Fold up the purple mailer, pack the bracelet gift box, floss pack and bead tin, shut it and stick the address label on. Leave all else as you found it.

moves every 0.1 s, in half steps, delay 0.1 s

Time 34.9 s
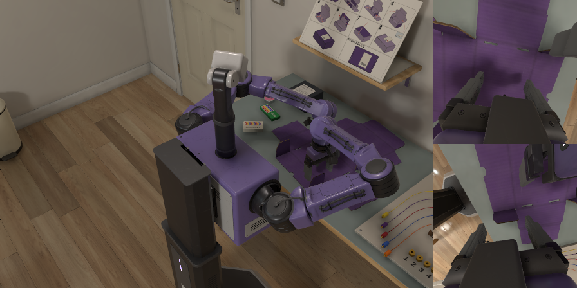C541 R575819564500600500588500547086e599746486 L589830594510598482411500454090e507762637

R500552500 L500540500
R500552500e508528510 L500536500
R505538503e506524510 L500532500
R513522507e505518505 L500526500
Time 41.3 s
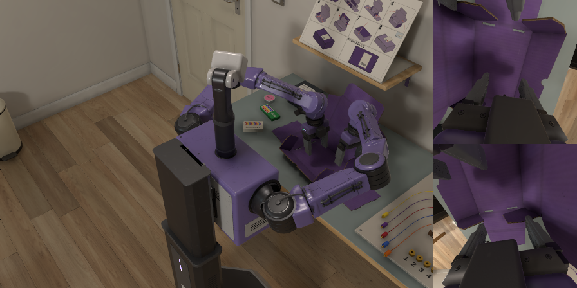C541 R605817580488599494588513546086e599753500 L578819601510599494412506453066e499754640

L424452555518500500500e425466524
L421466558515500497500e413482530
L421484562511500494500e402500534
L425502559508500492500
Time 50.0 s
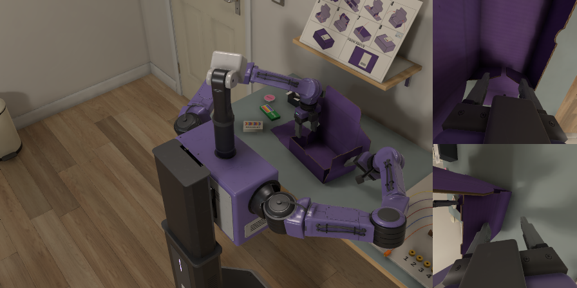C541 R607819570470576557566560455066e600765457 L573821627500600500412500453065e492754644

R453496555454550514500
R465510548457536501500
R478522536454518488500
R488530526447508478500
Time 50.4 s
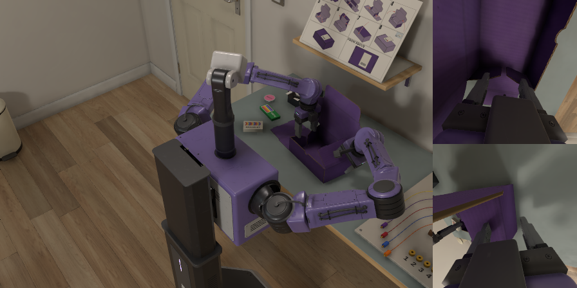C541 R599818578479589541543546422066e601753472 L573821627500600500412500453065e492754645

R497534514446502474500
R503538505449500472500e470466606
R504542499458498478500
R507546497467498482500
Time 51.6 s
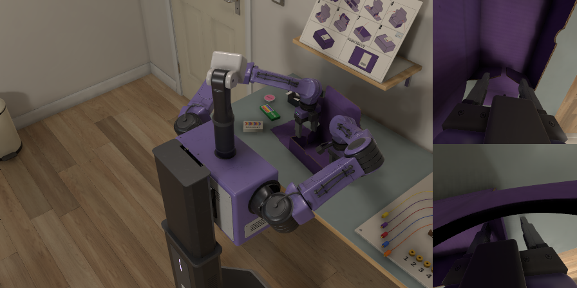C541 R599833579504600493546492412067e593744506 L573821627500600500412500453065e492754644

R502504502498500500460
R502504502498500500460
R502504502498500502460
R507504497498500500462
hold
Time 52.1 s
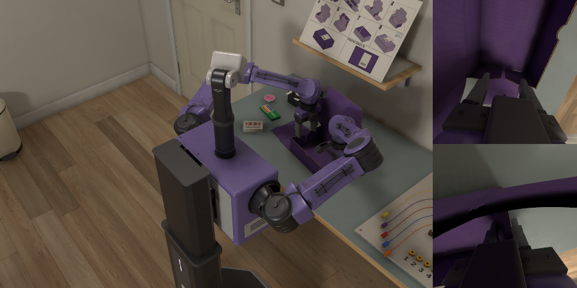C541 R598833579504600493546492412030e593744507 L572821627500600500412500453065e492754644

R506508499496500499500
hold
R502506502
hold
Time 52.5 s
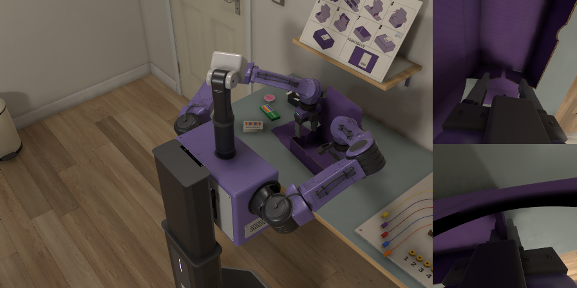C541 R599833578503600495547494412014e594744505 L573821627500600500412500453065e492754644

R504506501
R504506499
R505506495
R508506493
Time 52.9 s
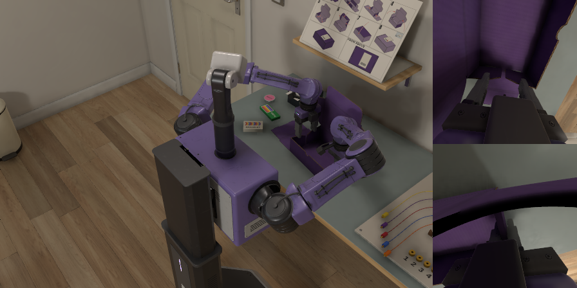C541 R599833578504600495547494412014e594744505 L573821627500600500412500453065e492754644

R508506492
R508512492
R508520493e503510505
R508532493e504518509
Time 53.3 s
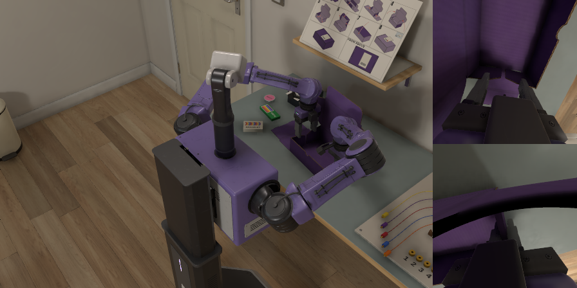C541 R599833578504600495547494412014e594743505 L572821627500600499412500453065e492754644

R508542493e506522511 L500524502
R508548493
hold
R505534495 L500524502
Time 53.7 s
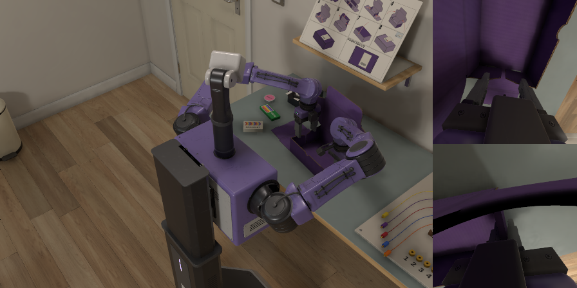C541 R599834578504600496547495412015e595745505 L572821627500600500412500453065e492754644

R506522493
R506516493
hold
hold
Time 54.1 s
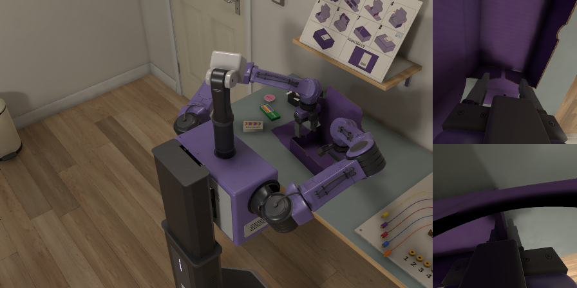C541 R599834578504600496547495412014e595745505 L572821627500600500412500453065e492754644

R505512495496500501540
R505506495497496503540
R505486497499476504540
R503456503501452504522
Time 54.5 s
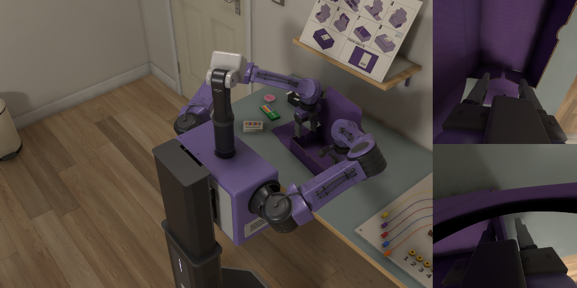C541 R599835577502600496548495413054e595745504 L572821627499600500412500453065e492754644

R501436504503432505500e509496467
R502428502503420505500e510498465
R502436502503414505500e511506470
R503446505502410502500e509508477
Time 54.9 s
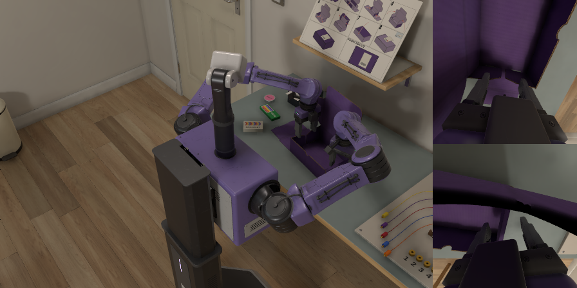C541 R599823577501600499581499441066e596744499 L572821627500600500412500453065e492754644

R503462505500410502500e509514488
R503472505500412502500e508516492
R501490504500412502500e510522494
R503502505500412500500e511528496
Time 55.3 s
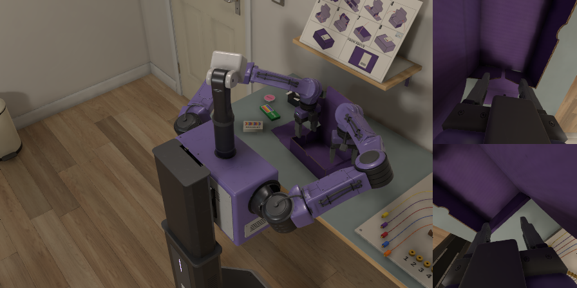C541 R599816578500600500600500494066e598746495 L572821627500600500412500453065e492754644

R503512503500418500500
R502518502500430500500
R502524502498456500500
R502530502498480500500 L499520504
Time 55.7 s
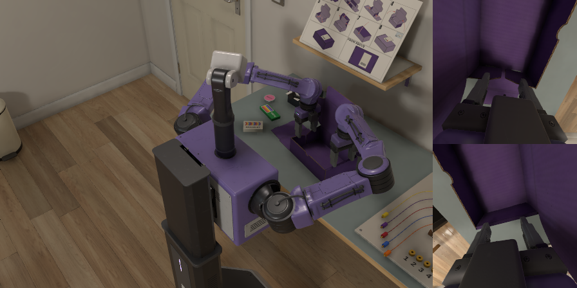C541 R599817578500600500591500542066e600751495 L572821627500600500412500453065e492754644

R503530505e506520501 L499494506e491502502
R503530503 L497468516500502500500e485494505
R504530501 L494460544500506498500
R504530501500500500500 L491472578500514498500
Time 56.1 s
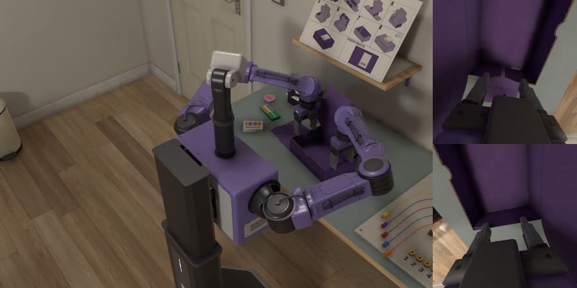C541 R599819578500600500589500546066e600754495 L572818628500600500411500454066e491754645

L488496610500520500500
L486512628500526500500
L482524635500526500500e476536517
L483534633500526500500e482542515
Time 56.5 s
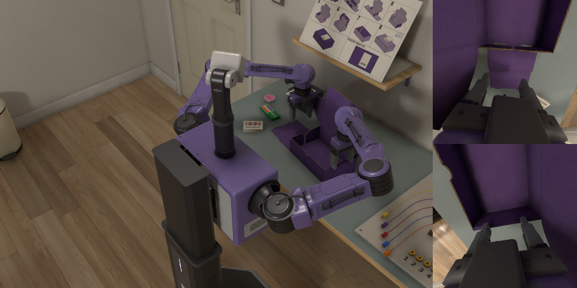C541 R599819578500600501589500547066e601754495 L569816648501600500406501466066e486755647

L483554613500524500500
L484576589502524500500
L485592560502520500500
L489594539502516500500
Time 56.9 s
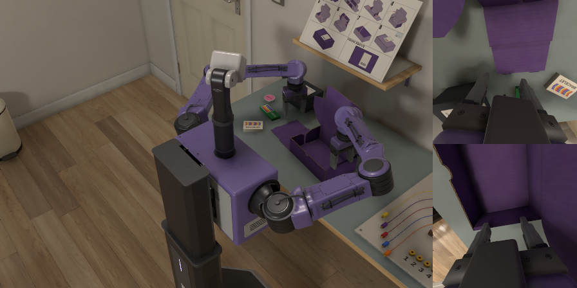C541 R599819578500600501589500547066e601754495 L565826667500600500402500481066e484763650

L495574521
L500550508
L503524503
hold
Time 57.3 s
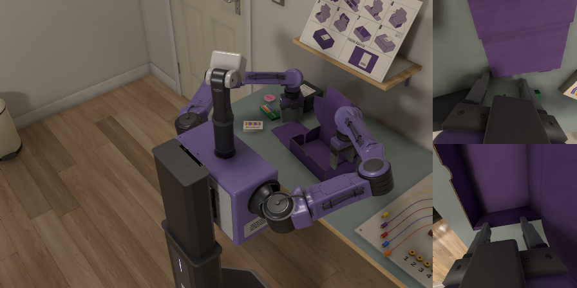C541 R599819578500600501589500547066e601754495 L563838670500600500401500486066e484768650

hold
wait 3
L507506504
L509508506
hold
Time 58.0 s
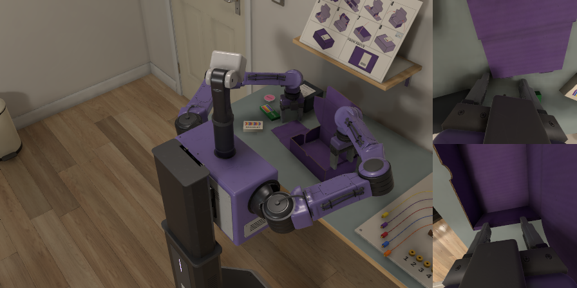C541 R599819578500600501589500547066e601754495 L563838671501600501401501486066e484769650

hold
hold
L507506497e502506500
L510506492e502510500
L513506487e504506499
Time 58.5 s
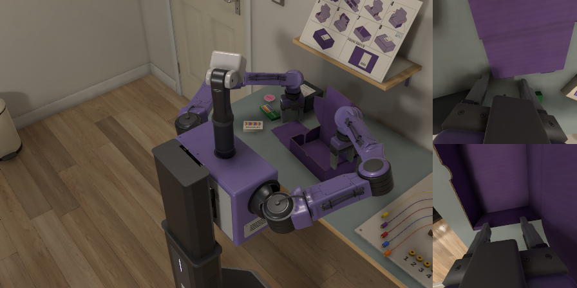C541 R599820578500600501589500547066e601754495 L564838670500600501401500486066e484769650

L513506487498498500500
L510506490
hold
hold
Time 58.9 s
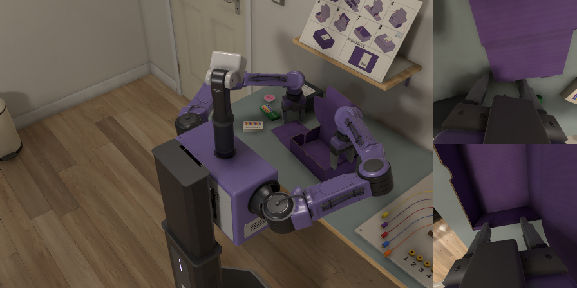C541 R599820578500600501588500547066e601754495 L565838669500600501401500485066e485770650

L507500497
L507492497
L507488497
L506490499
L504500499
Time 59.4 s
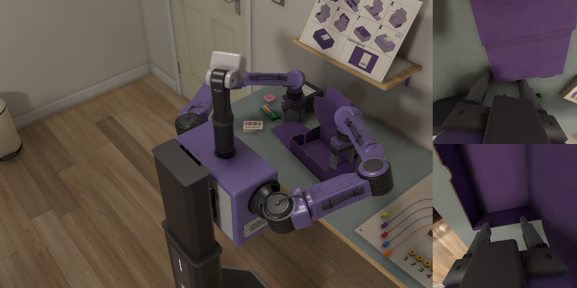C541 R599820578500600500588500547066e601754495 L565837668500600501401500486066e485769650

L504510501
L503514507
L500514510
L500510510500496500500
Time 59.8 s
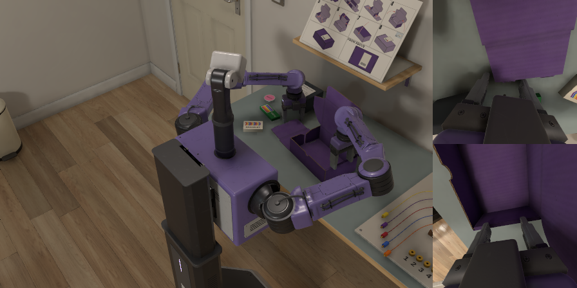C541 R599820578500600501588500547066e601754495 L565837669501600500401501486066e485769650

L503510507500492500500
L506508501498486500500
L508502500494480499500
L506494499483474494500
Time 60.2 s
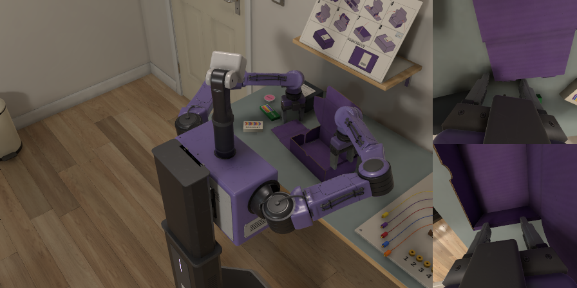C541 R599820578500600501588500547066e601754495 L565838669501600500402501481066e485769650

L506484501472470490500
L509474496460466485500
L512470490454464484500
L515468481450462485500
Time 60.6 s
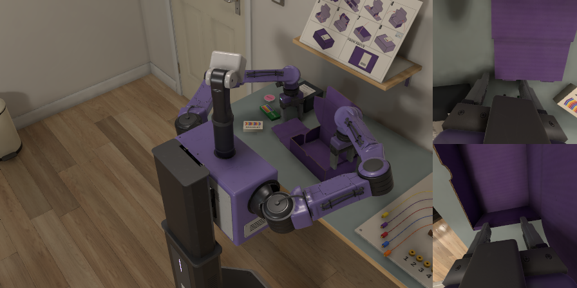C541 R599820578500600500588500547066e601754495 L564836670507599486407502464067e483769650

R504528501 L518472473445460488500e485520505
L518476465444452494500
L515480460444446504500
L513476450446438515500
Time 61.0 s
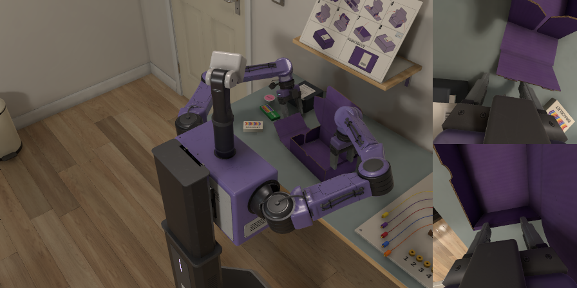C541 R599820578500600500588500547066e601754495 L566829666522589459419493442066e480772651

L513472439447432527500
L515466425451428538500
L517468414454426549500
L520470408465426556500e479470502
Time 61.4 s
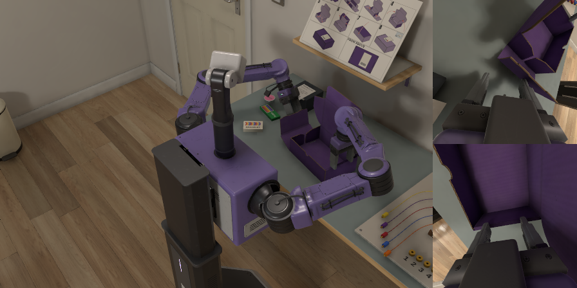C541 R599820578500600501588500547066e601754495 L568824655531576443452461422066e475771652

L522474411477428558500e488466499
L521480415489432559500e503452495
L522486421500438555500e519442490
L519500433512450548500
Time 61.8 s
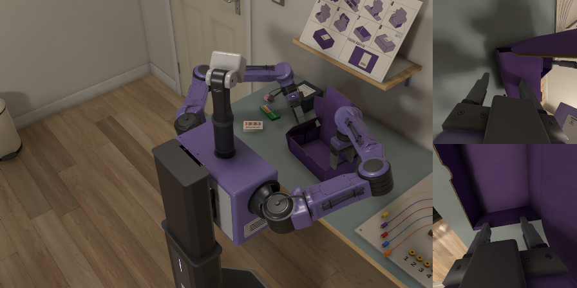C541 R599820578500600501588500547066e601754495 L571818638531578445508440420066e473764652

L520512447522466538500
L516526465536482533500
L515532481546492531500
L510536492551498530500e571452458
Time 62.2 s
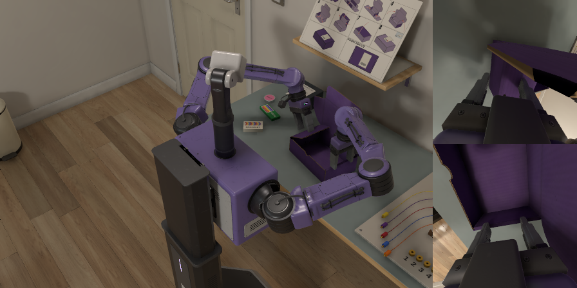C541 R599820578500600501588500547066e601754495 L573819627521590463542457420066e480754649

L505538503551500528500e569464458
L503542507542500524500e560476462
L502544509533500518500
L502546511522500513500
